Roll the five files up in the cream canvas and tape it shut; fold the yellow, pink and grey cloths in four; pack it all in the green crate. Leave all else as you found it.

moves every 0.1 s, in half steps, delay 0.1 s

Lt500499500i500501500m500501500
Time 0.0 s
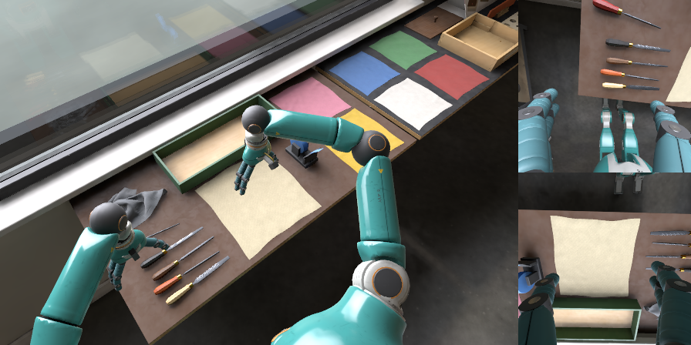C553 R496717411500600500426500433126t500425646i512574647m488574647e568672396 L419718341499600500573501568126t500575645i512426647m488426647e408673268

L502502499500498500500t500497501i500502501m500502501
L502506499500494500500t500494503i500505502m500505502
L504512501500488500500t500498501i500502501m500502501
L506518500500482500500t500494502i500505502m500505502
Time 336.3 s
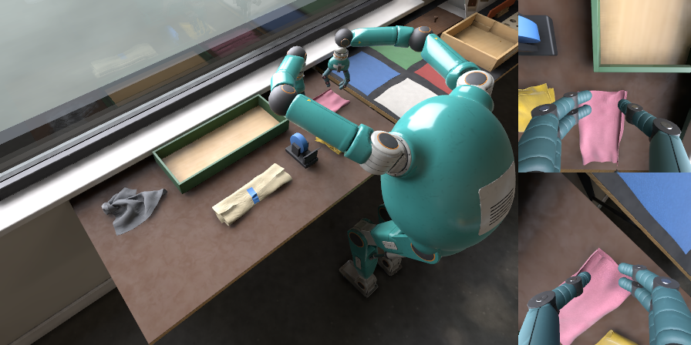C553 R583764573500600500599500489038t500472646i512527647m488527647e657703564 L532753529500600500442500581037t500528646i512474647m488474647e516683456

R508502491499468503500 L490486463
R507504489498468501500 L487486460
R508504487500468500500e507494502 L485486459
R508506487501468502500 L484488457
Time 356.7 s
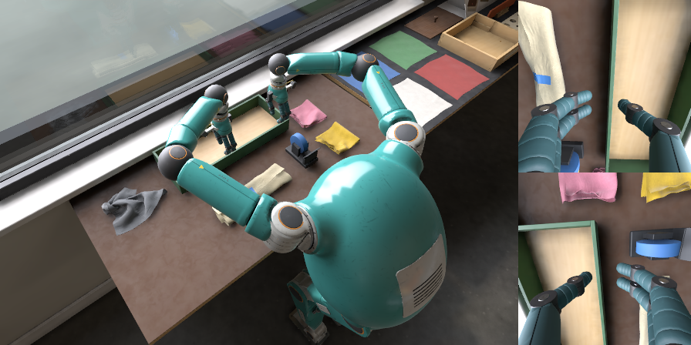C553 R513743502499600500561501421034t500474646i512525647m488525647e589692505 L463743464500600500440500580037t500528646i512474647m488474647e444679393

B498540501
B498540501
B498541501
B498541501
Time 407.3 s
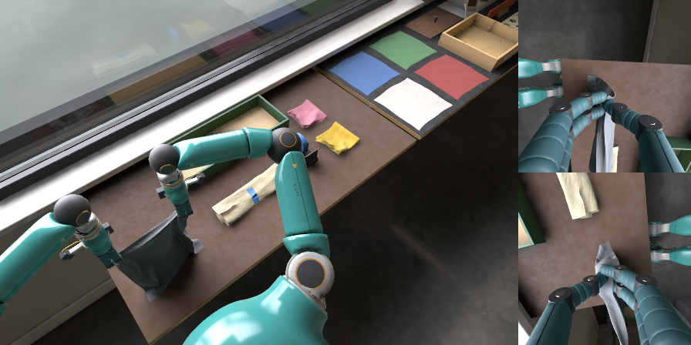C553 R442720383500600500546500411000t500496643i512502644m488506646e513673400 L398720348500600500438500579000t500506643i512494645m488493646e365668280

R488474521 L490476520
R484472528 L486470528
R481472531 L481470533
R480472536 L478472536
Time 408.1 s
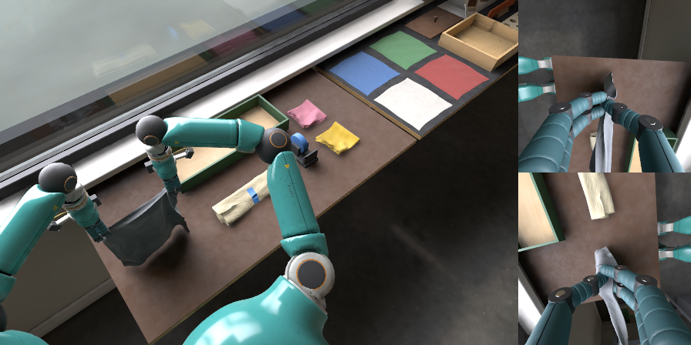C553 R434709396500600500546500411000t500496643i512502644m488506646e507670398 L391709362500600499438501579000t500506643i512494645m488493646e370666290

R475492546 L473492546
R475496546 L473494546503500501500
R473498546 L473498546
R471498547 L473500546
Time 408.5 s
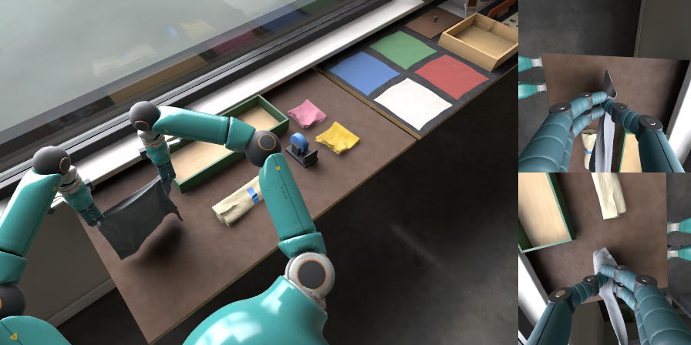C553 R429708407500600499546499411000t500496643i512502644m488506646e500670396 L385707372500600500438500579000t500506643i512494645m488493646e376666298

R473498546 L473500548
R475500546 L473500548
R476502543 L477502545
R479506538 L477506541
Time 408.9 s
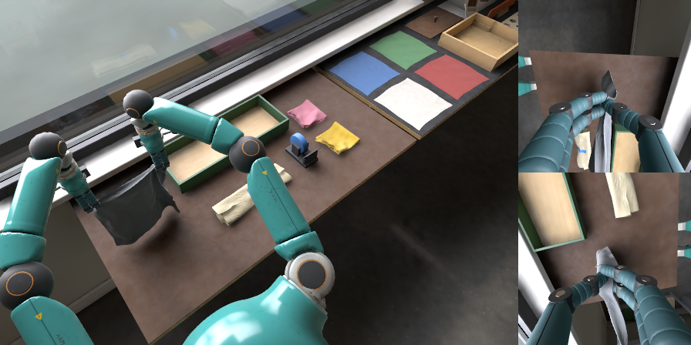C553 R423707417500600499546499411000t500496643i512502644m488506646e491671392 L379707382501600500438501579000t500506643i512494645m488493646e385668309

R484508530 L480506536
R489506525 L486506523
L495502510
R497500503 L497500503
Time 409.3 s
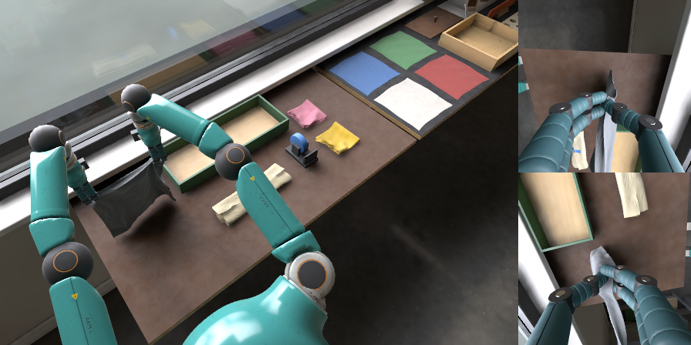C553 R420709423500600499546499411000t500496643i512502644m488506646e482673388 L377709388501600500438501579000t500506643i512494645m488493646e399673321

hold
hold
hold
hold
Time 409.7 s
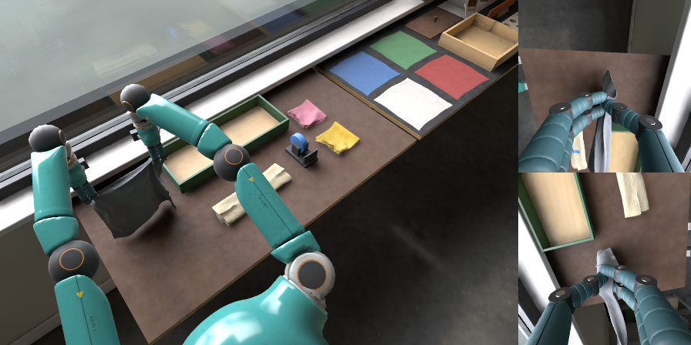C553 R420709423500600500547500411000t500496643i512502644m488506646e481673387 L376709389500600500438500579000t500506643i512494645m488493646e402673322

hold
hold
hold
hold
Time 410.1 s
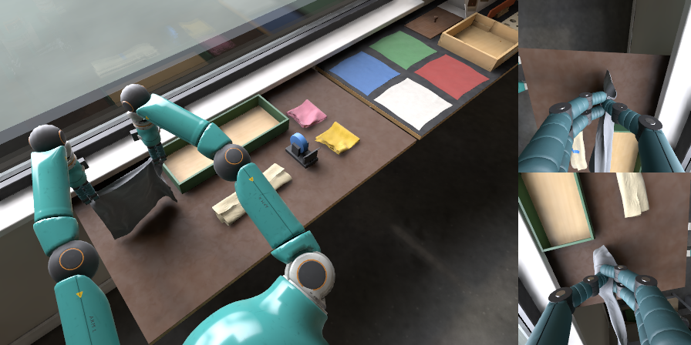C553 R420709423500600500546500411000t500496643i512502644m488506646e481673387 L376708389500600500438500579000t500506643i512494645m488493646e402673322

hold
hold
hold
hold
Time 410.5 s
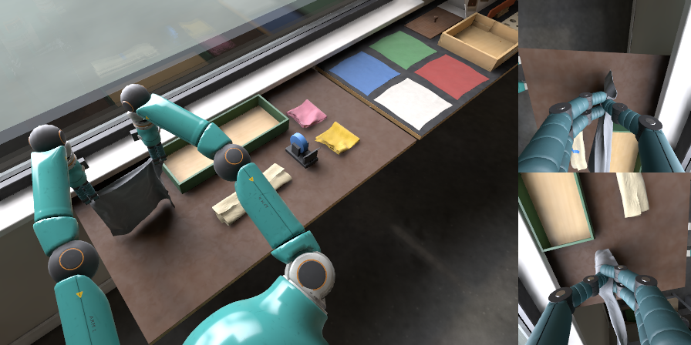C553 R420709423500600500546500411000t500496643i512502644m488506646e481673387 L376708389500600500438500579000t500506643i512494645m488493646e402673322

hold
hold
hold
hold
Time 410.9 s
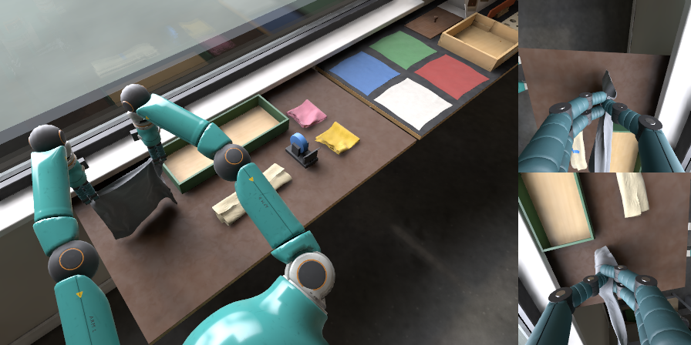C553 R420709423500600500546500411000t500496643i512502644m488506646e481673387 L376708389500600500438500579000t500506643i512494645m488493646e402673322

hold
hold
hold
hold
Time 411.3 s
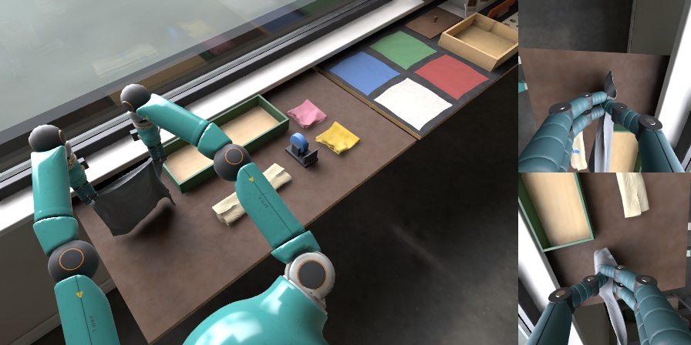C553 R420709423500600500546500411000t500496643i512502644m488506646e481673387 L376708389500600500438500579000t500506643i512494645m488493646e402673322

hold
hold
hold
hold
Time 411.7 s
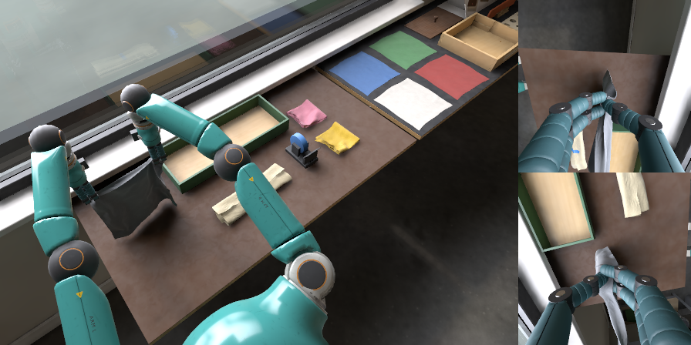C553 R420709423500600500546500411000t500496643i512502644m488506646e481673387 L376708389500600500438500579000t500506643i512494645m488493646e402673322

hold
hold
hold
hold
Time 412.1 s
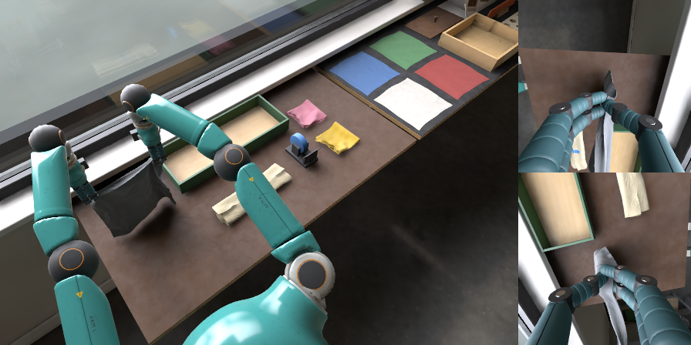C553 R420709423500600500546500411000t500496643i512502644m488506646e481673387 L376708389500600500438500579000t500506643i512494645m488493646e402673322

hold
hold
hold
hold
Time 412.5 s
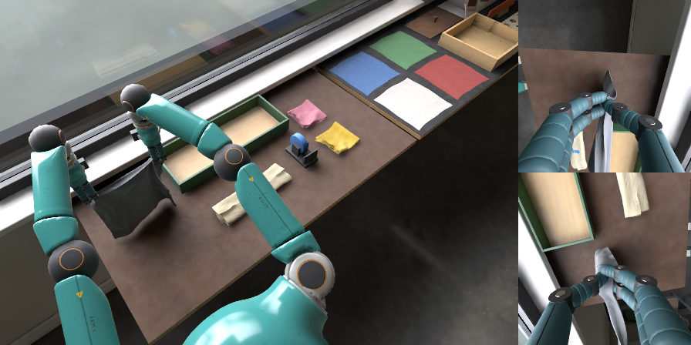C553 R420709423500600500546500411000t500496643i512502644m488506646e481673387 L376708389500600500438500579000t500506643i512494645m488493646e402673322

hold
hold
hold
hold
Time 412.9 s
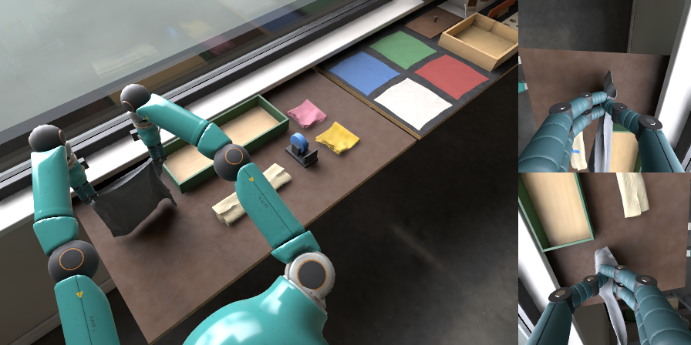C553 R420709423500600500546500411000t500496643i512502644m488506646e481673387 L376708389500600500438500579000t500506643i512494645m488493646e402673322

hold
hold
hold
hold
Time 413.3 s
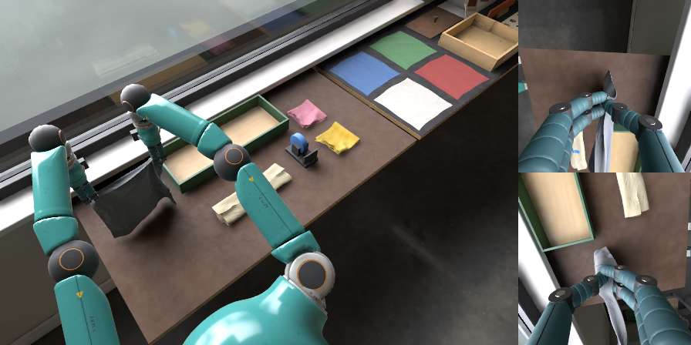C553 R420709423500600500546500411000t500496643i512502644m488506646e481673387 L376708389500600500438500579000t500506643i512494645m488493646e402673322

hold
hold
hold
hold
hold
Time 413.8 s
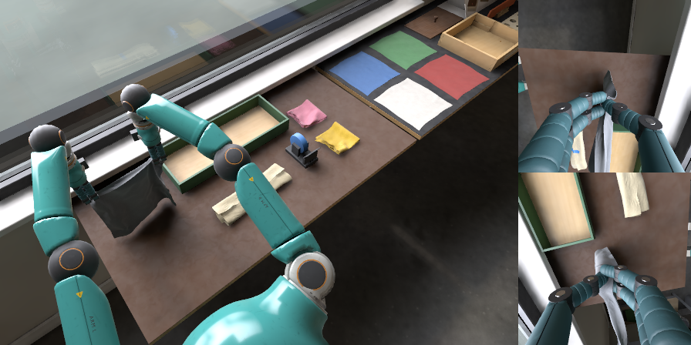C553 R420709423500600500546500411000t500496643i512502644m488506646e481673387 L376708389500600500438500579000t500506643i512494645m488493646e402673322

hold
hold
R502502499
R503506501 L501506502
R503512503 L504512505e490504495
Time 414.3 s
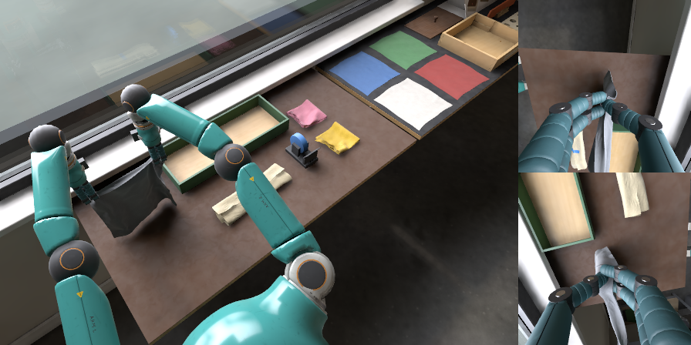C553 R420709423500600500546500411000t500496643i512502644m488506646e481673387 L376709389500600500438500579000t500506643i512494645m488493646e402673322

R503518503 L503518503e473500488
R502518499 L500518500e464500478
R493518490 L493518490
R486512481 L486512481
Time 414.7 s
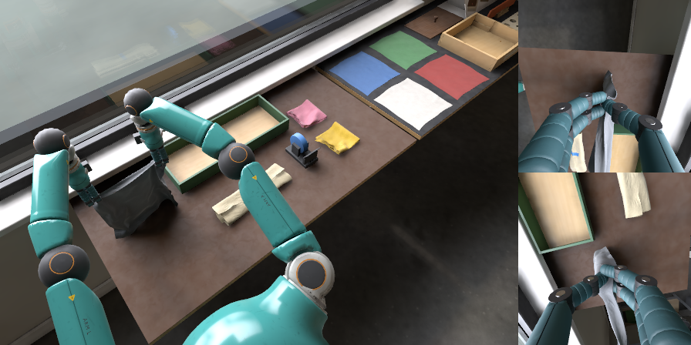C553 R420713424500600500546500411000t500496643i512502644m488506646e484674389 L377712389500600500438500579000t500506643i512494645m488493646e397674320

R481512474 L483512474
R483510474 L485510473
R487510473 L487510473
R491508471 L491510471
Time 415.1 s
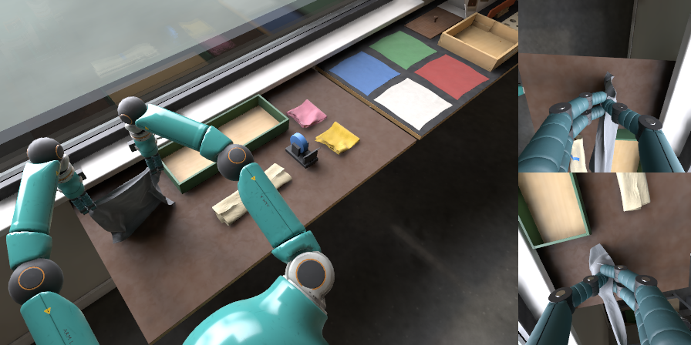C553 R417715418500600500546500411000t500496643i512502644m488506646e483675389 L373715384500600500438500579000t500506643i512494645m488493646e386673312

R495508472 L495508470
R498508473 L499508471
R502510472 L504508472
R506510473 L506510473
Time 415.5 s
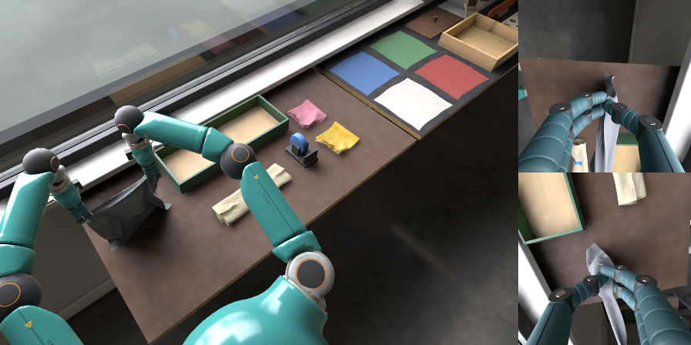C553 R415717412500600500546500411000t500496643i512502644m488506646e485676391 L372717377500600500438500579000t500506643i512494645m488493646e378673304

R510510474 L508510472
R510510474 L512510471
R512510473e522494510 L512510473
R513510475 L514510477499500498500
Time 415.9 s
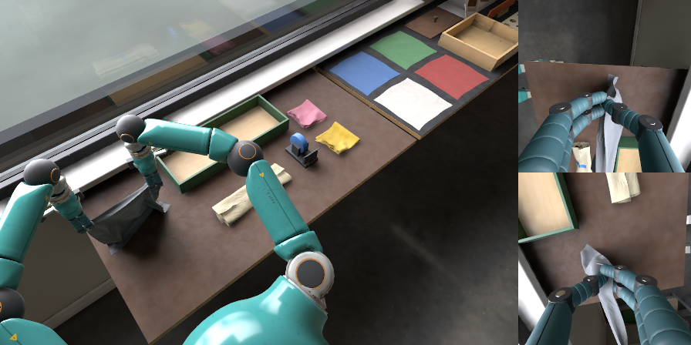C553 R417720406500600500546500411000t500496643i512502644m488506646e489676393 L374719371500600500438500579000t500506643i512494645m488493646e372673297

R514510477 L515512476
R515514476 L515512476
R516514478 L514512479
R514514479 L514514479
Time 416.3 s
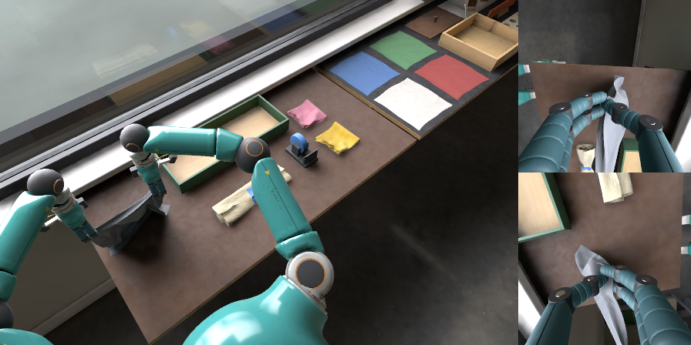C553 R421722401500600500546500411000t500496643i512502644m488506646e493676395 L377722366500600500438500579000t500506643i512494645m488493646e369673292

R515512481 L515514481
R515512482 L515512481
R513510488 L512510486
R508508491 L508508491
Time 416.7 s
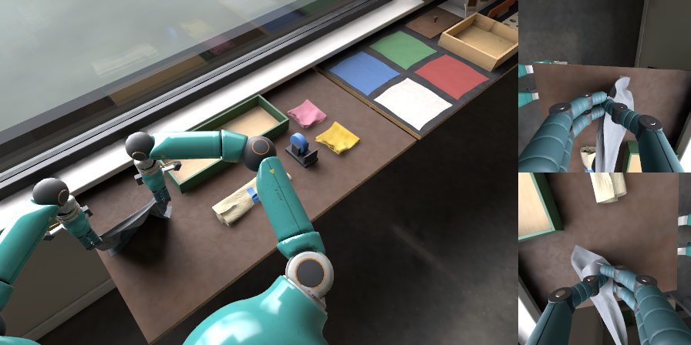C553 R424725397500600500546500411000t500496643i512502644m488506646e497677397 L380725362500600500438500579000t500506643i512494645m488493646e366673288

R503504495 L505504496
hold
hold
hold
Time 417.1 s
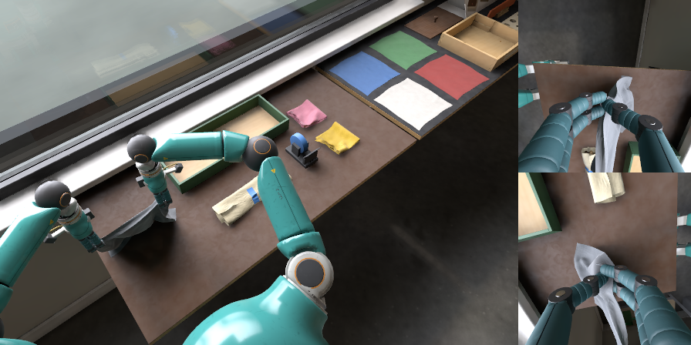C553 R424726396500600500546500411000t500496643i512502644m488506646e498677398 L381725361500600500438500579000t500506643i512494645m488493646e366674287

L500500500
hold
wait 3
R504498494 L504498494
R510494491 L508494491
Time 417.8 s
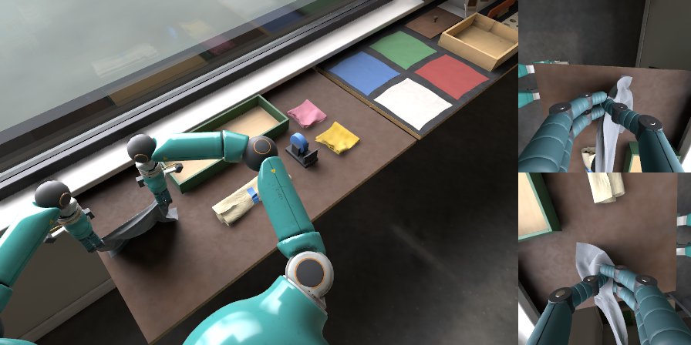C553 R424726396500600500546500411000t500496643i512502644m488506646e498677398 L381725361500600500438500579000t500506643i512494645m488493646e366674287

R513490488 L512490486
R515490482 L515490482
R519492479 L519492479
R521494479 L521494479
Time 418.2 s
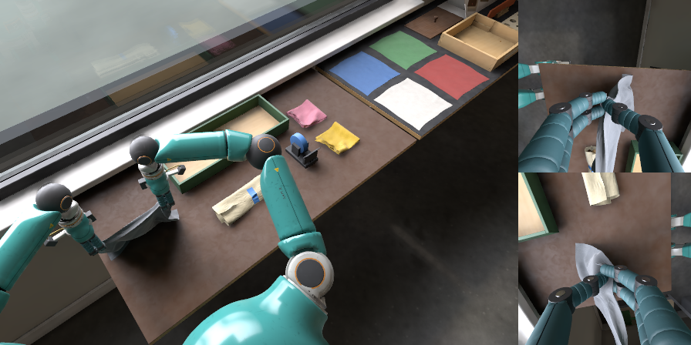C553 R427724392500600500546500411000t500496643i512502644m488506646e501676398 L384724358500600500438500579000t500506643i512494645m488493646e365672285

R522494478 L522494478
R522496478 L522496478e500486487
R521498481 L521498479
R519498481 L519498481
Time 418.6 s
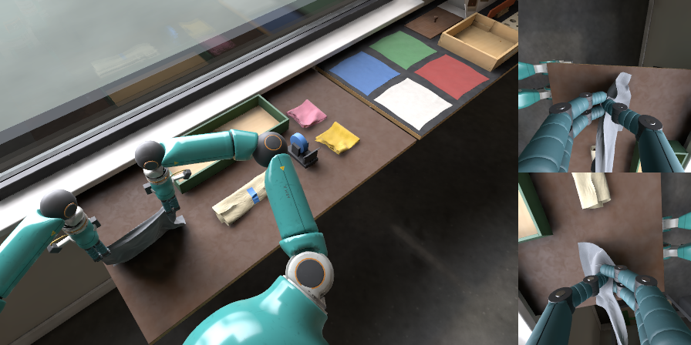C553 R432723387500600500546500411000t500496643i512502644m488506646e505675399 L388723353500600501438500579000t500506643i512494645m488493646e364671282

R514500485 L516498484
R512500490 L512498490
L507500496
hold
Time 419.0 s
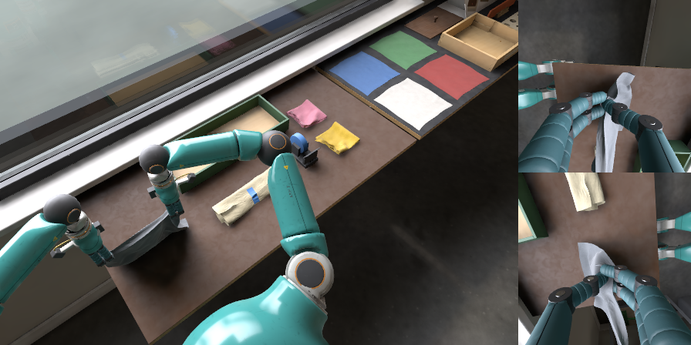C553 R435723384500600500546500411000t500496643i512502644m488506646e507675400 L391722350500600500438500579000t500506643i512494645m488493646e364670279

hold
hold
hold
hold
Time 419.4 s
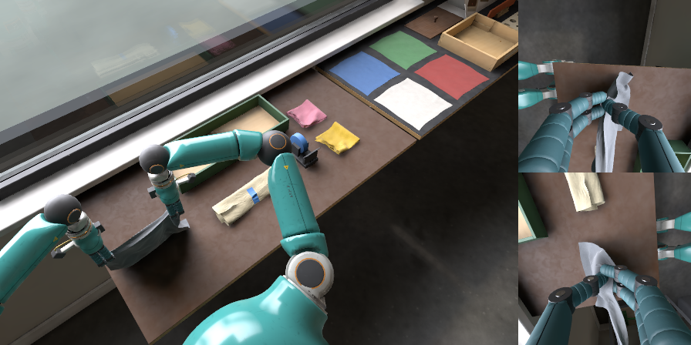C553 R435723385500600500546500411000t500496643i512502644m488506646e507675400 L391722350500600500438500579000t500506643i512494645m488493646e364670279

hold
R503500497 L503500497
R508500493 L506500494
R512498492 L512498492
R515498489 L515498489
R519498488 L517498488
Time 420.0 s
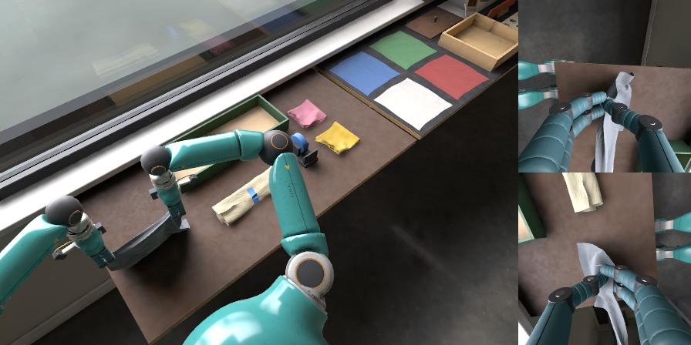C553 R437723383500600500547500411000t500496643i512502644m488506646e509674400 L393722349500600500438500579000t500506643i512494645m488493646e364669279

R519498488 L519498488
R517498488 L519498488498500501500
R515498489 L515500489
R514498491 L513500489
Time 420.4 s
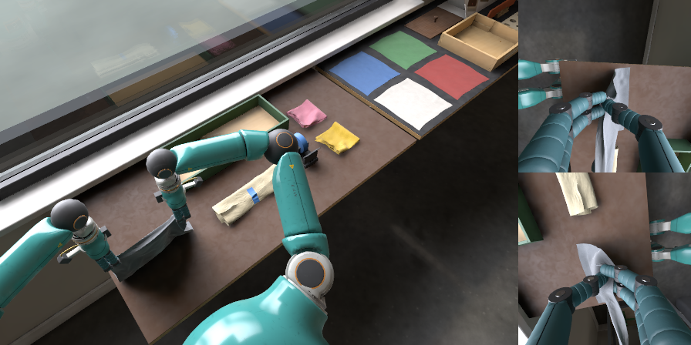C553 R441722380500600500546500411000t500496643i512502644m488506646e512674400 L397722346500600500438500579000t500506643i512494645m488493646e364668278

R510500493 L510500493
L505500496
hold
hold
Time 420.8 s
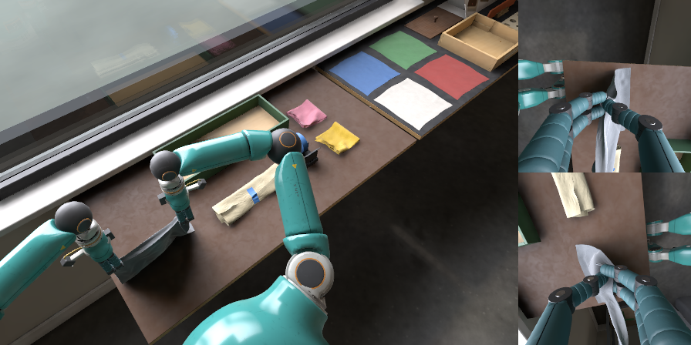C553 R443722379500600500546500411000t500496643i512502644m488506646e513674401 L399722344500600500438500579000t500506643i512494645m488493646e364668278

hold
hold
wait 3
R504504494 L504504494
R509510489 L509510489
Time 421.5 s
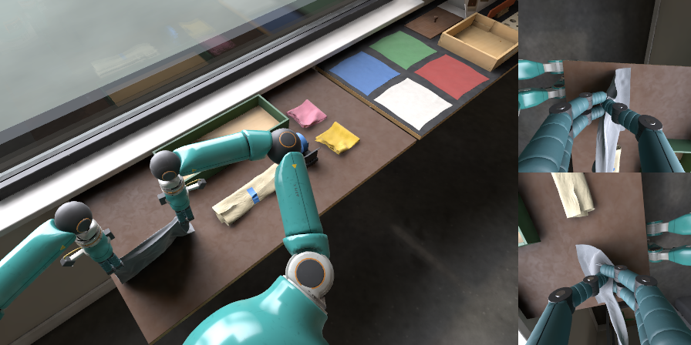C553 R443722379500600500546500411000t500496643i512502644m488506646e513674401 L399722344500600500438500579000t500506643i512494645m488493646e364668278

R513516483 L513516483
R517520480 L517520480
R518522477 L518522477
R520524477 L519524475
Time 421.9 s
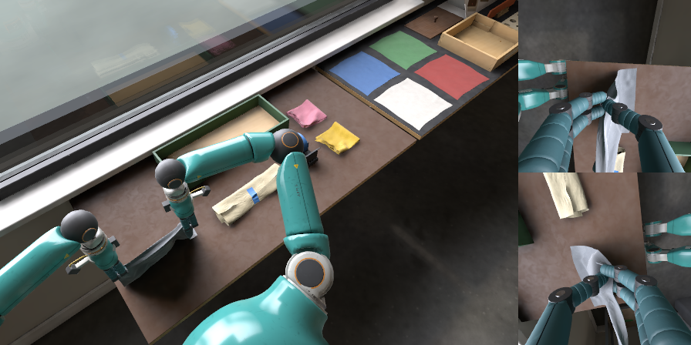C553 R446726375500600500546500411000t500496643i512502644m488506646e515675401 L402726340500600500438500579000t500506643i512494645m488493646e363669276

R520528477 L519528475
R518528477e507504502 L520528477
R518528477e507504502 L518528477499500498500
R518528477498498501500e507506502 L518528477
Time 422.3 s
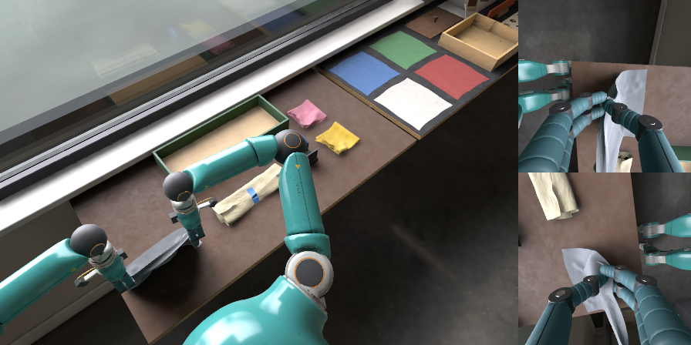C553 R450732370500600500546500411000t500496643i512502644m488506646e517676402 L406732335500600500438500579000t500506643i512494645m488493646e362671275

R518532477 L518530477
R517530480 L516530478
R517532480500498500500 L517532480e497504499
R517532480 L515532481
